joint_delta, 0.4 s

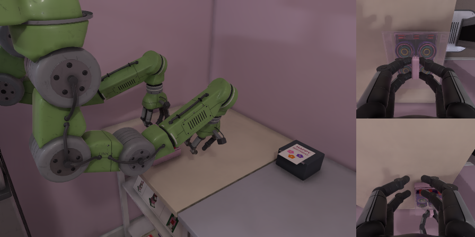R joints 0 -12 68 57 80 -142 -115, 502 -101 109, 1 39 -92, -100 1 0, 22, tips 18 -19 146, 18 19 147, -18 19 147, -18 -19 147. L joints -17 -29 89 52 59 -146 75, 444 83 118, 0 0 -100, -100 2 0, 9, tips 18 12 146, 18 -13 146, -18 -13 146, -18 12 146. Torso joints 684. Base. Camera -31 -724 654, 51 72 -47, 81 -58 1

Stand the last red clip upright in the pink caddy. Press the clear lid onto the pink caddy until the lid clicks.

R500500500500500500500501t500500500i500500500m500500500r500500500 L501506437533457558454491t500473485i500537476m500537476r500464477 B500500500
